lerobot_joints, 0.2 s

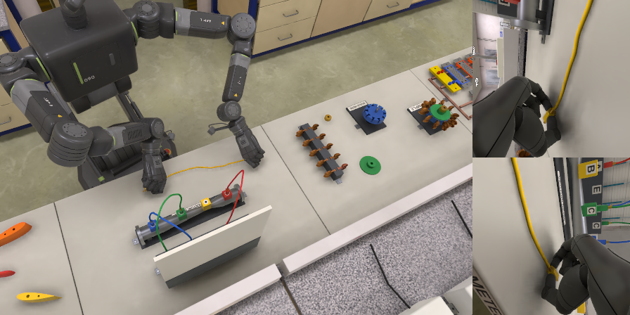R joints 103 -1 -126 105 -126 99 -82, 452 -65 0, 7 -63 -77, 100 6 4, 2, tips 17 34 105, 18 59 107, 6 43 72, -10 40 64, -22 40 57. L joints 89 59 -108 104 16 -49 40, 584 334 0, 36 52 -78, -85 53 -3, 2, tips 17 -35 105, 19 -59 107, 6 -45 62, -10 -43 56, -22 -42 51. Torso joints 187. Base. Camera 1006 -205 1120, -36 36 -86, 62 78 7
{"right_j1.pos": 102.8, "right_j2.pos": -1.0, "right_j3.pos": -125.9, "right_j4.pos": 104.6, "right_j5.pos": -126.4, "right_j6.pos": 99.5, "right_j7.pos": -82.4, "right_grip.pos": 2, "right_thumb_x.pos": 17.1, "right_thumb_y.pos": 34.1, "right_thumb_z.pos": 105.2, "right_index_x.pos": 18.4, "right_index_y.pos": 58.6, "right_index_z.pos": 107.0, "right_middle_x.pos": 6.2, "right_middle_y.pos": 43.3, "right_middle_z.pos": 72.3, "right_ring_x.pos": -9.8, "right_ring_y.pos": 40.2, "right_ring_z.pos": 63.8, "right_little_x.pos": -21.7, "right_little_y.pos": 39.5, "right_little_z.pos": 57.4, "left_j1.pos": 88.8, "left_j2.pos": 58.6, "left_j3.pos": -107.8, "left_j4.pos": 104.5, "left_j5.pos": 16.2, "left_j6.pos": -49.4, "left_j7.pos": 39.9, "left_grip.pos": 2, "left_thumb_x.pos": 17.4, "left_thumb_y.pos": -35.1, "left_thumb_z.pos": 105.3, "left_index_x.pos": 18.6, "left_index_y.pos": -58.6, "left_index_z.pos": 106.9, "left_middle_x.pos": 6.4, "left_middle_y.pos": -45.3, "left_middle_z.pos": 62.5, "left_ring_x.pos": -9.9, "left_ring_y.pos": -43.5, "left_ring_z.pos": 55.7, "left_little_x.pos": -21.9, "left_little_y.pos": -42.0, "left_little_z.pos": 50.8, "t1.pos": 186.5, "forward.pos": 0.0, "left.pos": 0.0, "turn_left.pos": 0.0}

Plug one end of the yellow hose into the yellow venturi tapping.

{"right_j1.pos": 102.9, "right_j2.pos": -0.8, "right_j3.pos": -126.0, "right_j4.pos": 104.7, "right_j5.pos": -126.5, "right_j6.pos": 99.0, "right_j7.pos": -82.8, "right_grip.pos": 0, "right_thumb_x.pos": 19.0, "right_thumb_y.pos": 48.6, "right_thumb_z.pos": 97.3, "right_index_x.pos": 21.1, "right_index_y.pos": 44.3, "right_index_z.pos": 98.3, "right_middle_x.pos": 6.2, "right_middle_y.pos": 43.3, "right_middle_z.pos": 69.3, "right_ring_x.pos": -9.8, "right_ring_y.pos": 40.2, "right_ring_z.pos": 61.0, "right_little_x.pos": -21.1, "right_little_y.pos": 39.5, "right_little_z.pos": 56.2, "left_j1.pos": 88.6, "left_j2.pos": 58.6, "left_j3.pos": -107.9, "left_j4.pos": 104.3, "left_j5.pos": 16.0, "left_j6.pos": -49.4, "left_j7.pos": 40.0, "left_grip.pos": 0, "left_thumb_x.pos": 20.1, "left_thumb_y.pos": -50.1, "left_thumb_z.pos": 97.2, "left_index_x.pos": 21.4, "left_index_y.pos": -43.7, "left_index_z.pos": 98.6, "left_middle_x.pos": 6.4, "left_middle_y.pos": -44.5, "left_middle_z.pos": 62.9, "left_ring_x.pos": -10.0, "left_ring_y.pos": -43.7, "left_ring_z.pos": 55.5, "left_little_x.pos": -21.6, "left_little_y.pos": -42.0, "left_little_z.pos": 50.8, "t1.pos": 186.3, "forward.pos": 0.0, "left.pos": 0.1, "turn_left.pos": 0.0}
